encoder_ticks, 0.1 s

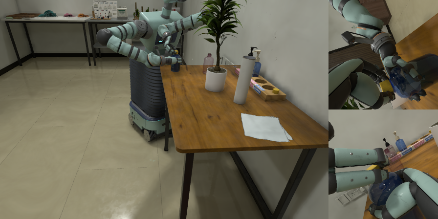R joints 69 88 -73 128 7 28 127, 417 -99 800, -50 84 -21, 86 51 0, 33, tips 15 17 102, 19 64 103, 5 62 105. L joints 131 13 -86 122 89 -132 100, 427 -118 851, 77 35 -53, -42 91 0, 20, tips 13 -24 104, 19 -57 105, 4 -56 105. Torso joints 70. Base. Camera 1462 -927 1180, -71 50 -49, 57 82 2
2835,3048,1218,3506,2130,2372,3493,33,15,17,102,19,64,103,5,62,105,3539,2199,1067,3436,3056,543,3184,20,13,-24,104,19,-57,105,4,-56,105,70,0,0,2048

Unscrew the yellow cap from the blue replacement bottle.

2827,3046,1221,3502,2131,2373,3483,18,17,59,83,17,36,95,4,48,99,3540,2199,1067,3435,3055,542,3182,5,17,-61,85,17,-37,98,5,-36,96,70,0,0,2048
